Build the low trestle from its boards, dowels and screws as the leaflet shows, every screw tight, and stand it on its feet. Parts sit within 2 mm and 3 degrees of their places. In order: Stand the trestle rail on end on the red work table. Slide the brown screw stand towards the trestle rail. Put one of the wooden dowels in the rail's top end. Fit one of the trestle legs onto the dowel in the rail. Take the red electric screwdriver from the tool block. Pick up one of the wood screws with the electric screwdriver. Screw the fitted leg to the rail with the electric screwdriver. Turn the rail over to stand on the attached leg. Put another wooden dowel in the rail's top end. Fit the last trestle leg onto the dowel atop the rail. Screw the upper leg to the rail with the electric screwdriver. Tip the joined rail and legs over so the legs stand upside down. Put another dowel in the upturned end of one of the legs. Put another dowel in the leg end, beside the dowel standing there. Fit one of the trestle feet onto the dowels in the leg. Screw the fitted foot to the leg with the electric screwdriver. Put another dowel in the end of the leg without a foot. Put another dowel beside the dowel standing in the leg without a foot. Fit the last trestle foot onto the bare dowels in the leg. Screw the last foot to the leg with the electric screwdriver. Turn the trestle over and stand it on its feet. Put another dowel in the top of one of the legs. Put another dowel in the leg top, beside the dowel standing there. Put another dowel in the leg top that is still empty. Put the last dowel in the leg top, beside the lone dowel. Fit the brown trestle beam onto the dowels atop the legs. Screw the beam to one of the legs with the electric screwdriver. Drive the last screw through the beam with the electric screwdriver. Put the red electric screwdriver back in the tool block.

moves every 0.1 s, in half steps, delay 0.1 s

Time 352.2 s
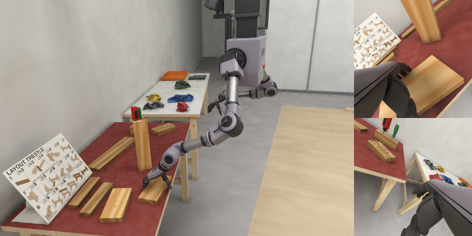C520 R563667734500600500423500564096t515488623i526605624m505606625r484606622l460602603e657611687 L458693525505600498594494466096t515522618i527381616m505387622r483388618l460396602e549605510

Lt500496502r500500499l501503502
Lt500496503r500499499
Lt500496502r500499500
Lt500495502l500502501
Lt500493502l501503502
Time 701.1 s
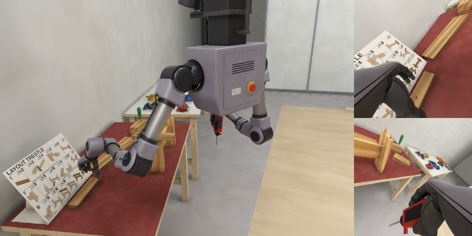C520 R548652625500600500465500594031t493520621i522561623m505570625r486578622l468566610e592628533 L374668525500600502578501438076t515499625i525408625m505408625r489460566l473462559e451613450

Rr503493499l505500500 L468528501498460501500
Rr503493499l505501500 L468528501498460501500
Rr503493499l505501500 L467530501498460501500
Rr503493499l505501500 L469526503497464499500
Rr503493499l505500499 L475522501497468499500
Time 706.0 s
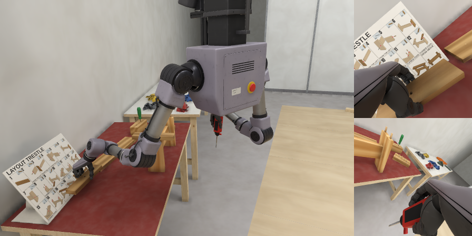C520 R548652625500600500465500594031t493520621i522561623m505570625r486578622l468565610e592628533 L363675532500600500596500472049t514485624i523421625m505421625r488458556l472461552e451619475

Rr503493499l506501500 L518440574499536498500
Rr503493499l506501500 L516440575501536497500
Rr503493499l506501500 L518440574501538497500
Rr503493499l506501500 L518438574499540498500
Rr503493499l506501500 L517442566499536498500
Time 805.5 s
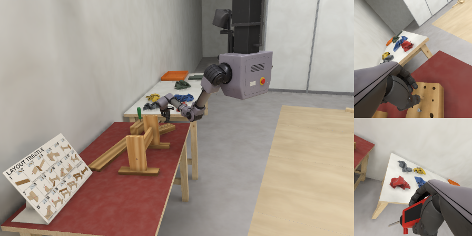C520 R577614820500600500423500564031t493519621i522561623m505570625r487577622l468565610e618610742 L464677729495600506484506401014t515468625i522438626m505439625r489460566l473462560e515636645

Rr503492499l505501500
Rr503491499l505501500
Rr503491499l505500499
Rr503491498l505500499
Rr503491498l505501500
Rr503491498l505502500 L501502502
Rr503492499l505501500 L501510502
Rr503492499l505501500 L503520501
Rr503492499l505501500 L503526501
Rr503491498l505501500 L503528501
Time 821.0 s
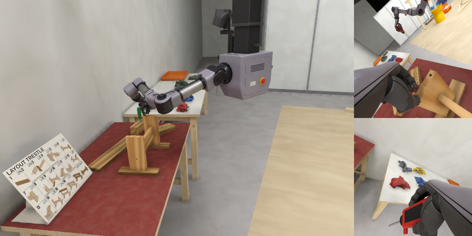C520 R577614820500600500423500564031t493519621i522561623m505570625r487577622l468565610e618610742 L432632652498600508445506417017t515469624i522437625m505437625r489460563l473462557e471593570

Rr503492499l506501500 Lt500499500i500501500
Rr503491498l506501500
Rr503491498l506501499
Rr503491498l506501499
Rr503492499l506501500
Rr503492499l506501500 L500486500
Rr503492499l506501500 L500468500
Rr503491498l506501500 L500452500
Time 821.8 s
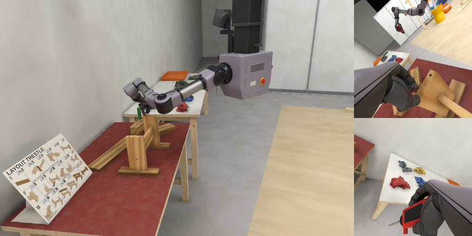C520 R577614820500600500423500564031t493519621i522561623m505570625r487577622l468565610e618610742 L432632652498600508445506417016t515469624i522438625m505437625r489460566l473462559e471592570

Rr504491498l506502500 L501446502
Rr503491498l506501500 L501456502
Rr503492499l506501500 L500470500
Rr503492499l506501500 L500486500
Rr503492499l506501500 L500494500
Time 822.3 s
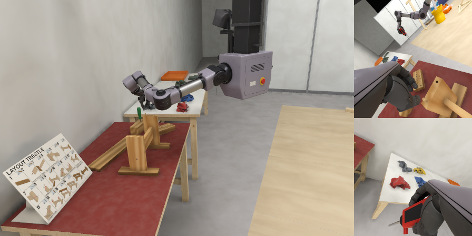C520 R577614820500600500423500564031t493519621i522561623m505570625r487577622l468565610e618610742 L432620652498600508445506417016t515469624i522438625m505437625r489460566l473462559e469587570

Rr503491498l506501500
Rr503491498l506501500
Rr503491498l506501500 L499500503
Rr503492499l506501500 L502500518500496500500
Rr503492499l506501500 L510500539500488500500
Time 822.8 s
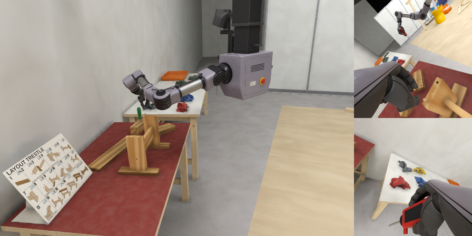C520 R577615820500600500423500564031t493519621i522561623m505570625r487577622l468565610e618610742 L432620653498600508445506417016t515469624i522438625m505437625r489460566l473462559e469587570

Rr503492499l506501500 L517508566500478500500
Rr503491498l506501500 L520520584500472500500
Rr503491498l506501499 L521538593503468501500
Rr503491498l506501499 L521554588503466501500
Rr503492499l506501500 L522566584500464500500
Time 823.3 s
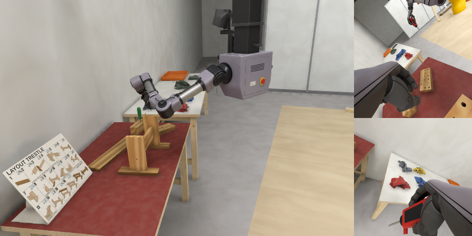C520 R577614820500600500423500564031t493519621i522561623m505570625r487577622l468565609e618610742 L436625671497600508465506407016t515469624i522438625m505437625r489460566l473462559e471604583

Rr503492499l506501500 L520572580500464500500
Rr503492499l506501500 L521576577500466500500
Rr503491498l506501500 L522582573500466500500
Rr504491498l506502500 L523582570501466502500
Rr503491498l506501500 L523582570499464503500
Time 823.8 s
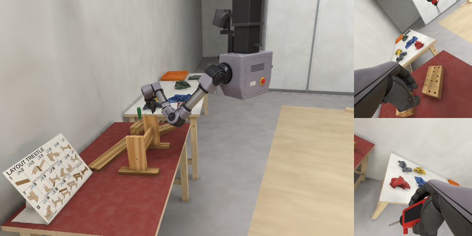C520 R577614820500600500423500564031t493519621i522561623m505570625r487577622l468565610e618610742 L442644691496600507495507400016t515469624i522438625m505437625r489460566l473462559e485628605

Rr503492499l506501500 L525584570499464503500
Rr503492499l506501500 L527580569499466503500
Rr503492499l506501500 L527580569499466503500
Rr503491498l506501500 L527580569499466503500
Rr504491498l506501500 L527576565499468503500
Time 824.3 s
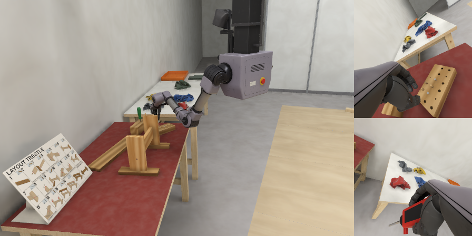C520 R577615820500600500423500564031t493519621i522561623m505570625r487577622l468565610e618610742 L448664709494600505526506404016t515469624i522438625m505437625r489460566l473462559e508641627

Rr503491498l506501500 L523564553499472503500
Rr503492499l506501500 L518548538499480503500
Rr503492499l506501500 L511532524499488503500
Rr503492498l506501500 L504516511499494503500
Rr503491498l506501499 L502506506500496500500
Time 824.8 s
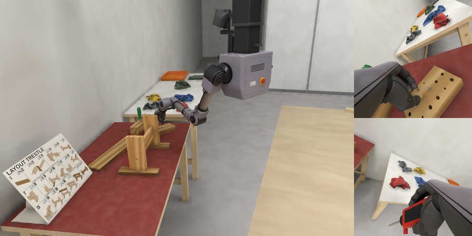C520 R577614820500600500423500564031t493519621i522561623m505570625r487577622l468565610e618610742 L453677719492600502544506410016t515469624i522438625m505437625r489460566l473462559e521641639

Rr503491498l506501499
Rr503492499l506501500
Rr503492499l506501500
Rr503492499l506501500
Rr504491498l506501500
Rr504491498l506502500
Rr503491498l506501500
Rr503492499l506501500 L500510500
Rr503492499l506501500 L500520500500502500500
Rr503492499l506501500 L500528500
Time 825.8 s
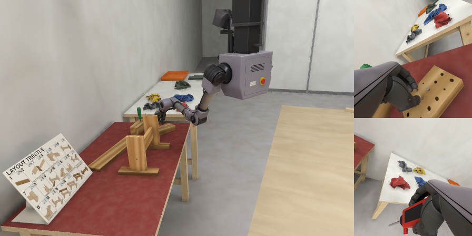C520 R577614820500600500423500564031t493519621i522561623m505570625r487577622l468565610e618610742 L453678720492600502545506411016t515469624i522438625m505437625r489460566l473462559e522641640

Rr504491498l506501500 L500528500
Rr504491498l506501500 L500524500
Rr503491498l506501500 L500518500
Rr503492499l506501500 L500510500
Rr503492499l506501500
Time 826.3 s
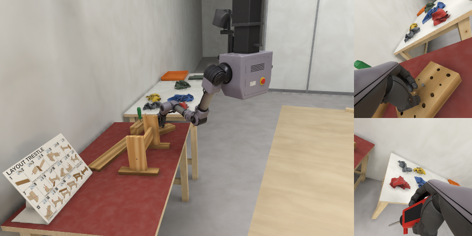C520 R577614820500600500423500564031t493519621i522561623m505570625r487577622l468565610e618610742 L453684720492600502544505410016t515469624i522438625m505437625r489460566l473462559e522642639

Rr503492499l506501500
Rr503491498l506501500 Lt500499500m500501500
Rr503491498l506501499 Lt500496500i500504500m500504500
Rr503491498l506501499 Lt500495500m500505500
Rr503492499l506501500 Lt500495500i500505500m500505500
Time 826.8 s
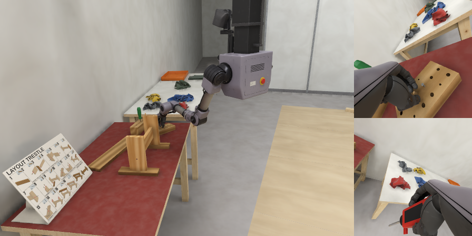C520 R577614820500600500423500564031t493519621i522561623m505570625r487577622l468565609e618610742 L453684720492600503544506410011t515466624i522440625m505440625r489460566l473462559e522642639

Rr503492499l506501500 Lt500496500i500505500m500505500
Rr503492498l506501500 Lt500496500i500505500m500505500
Rr503491498l506501500 Lt500496500i500505500m500505500
Rr503491498l506502500 Lt500498499i500501499m500501499
Rr503492499l506501500 Lt500494498i500502499m500502499r500500499l500500499
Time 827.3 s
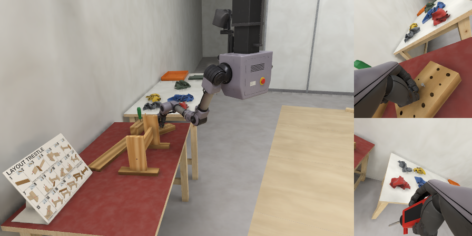C520 R577614820500600500423500564031t493519621i522561623m505570625r487577622l468565610e618610742 L453684720492600502544506410001t515462625i521446626m505446626r489460566l473462559e522642639

Rr503492499l506501500 Lt501491496i500503498m500503497r500500497l500500497
Rr503492499l506501500 Lt501492497
Rr504491498l506501500 Li500504499m500504498r500500497l500500498
Rr504491498l506501500 Lt500493498r500500497l500500498
Rr503491498l506501500 Ll500500498
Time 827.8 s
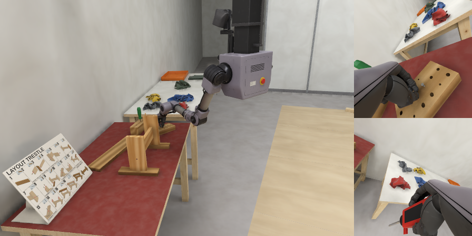C520 R577614820500600500423500564031t493519621i522561623m505570625r487577622l468565610e618610742 L453685720492600502544506410000t516460624i521446625m505446625r489460562l473462556e522642639

Rr503492499l506501500 Lr500500497l500500498
Rr503492499l506501500
Rr503492499l506501500 L500482500r500499497l500499498
Ri498479490r503491498l506501500 L500458500
Rr503491498l506501499 L499428496500504500500
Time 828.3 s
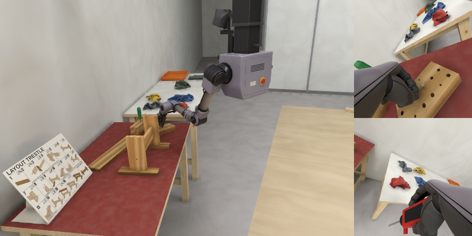C520 R577614820500600500423500564031t493519621i522561623m505570625r487577622l468565610e618610742 L453682719492600503544506410000t515460624i521446625m505446625r488459558l473462553e522642639

Rr503491498l506501499 L498414488500510500500r500499499l500499498
Rt518548484r503492499l506501500 L494418470500522500500
Rr503492499l506501500 L493438456500532500500
Rr503492498l506501500 L493450445500538500500
Rr503491498l506501500 L495454444499540498500
